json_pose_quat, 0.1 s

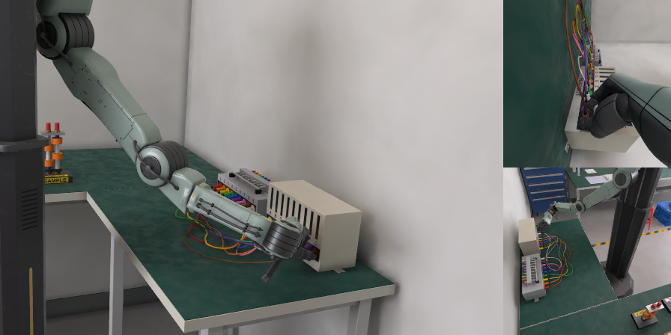R 411 -562 48, 78 -27 -56, 46 86 22, 0, tips 19 46 147, 23 70 150, 8 54 76, -14 52 67. Base. Camera -917 -1266 663, 80 54 -26, 58 -81 8
{"arm": {"position": [0.411, -0.562, 0.048], "rotation": [0.469, 0.261, 0.843, -0.017], "gripper": 0.000, "thumb": [0.019, 0.046, 0.147], "index": [0.023, 0.070, 0.150], "middle": [0.008, 0.054, 0.076], "ring": [-0.014, 0.052, 0.067]}, "base": [0.000, 0.000, 0.000]}

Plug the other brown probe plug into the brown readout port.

{"arm": {"position": [0.417, -0.566, 0.049], "rotation": [0.472, 0.263, 0.841, -0.025], "thumb": [0.023, 0.074, 0.135], "index": [0.028, 0.037, 0.135]}, "base": [0.000, 0.000, 0.001]}
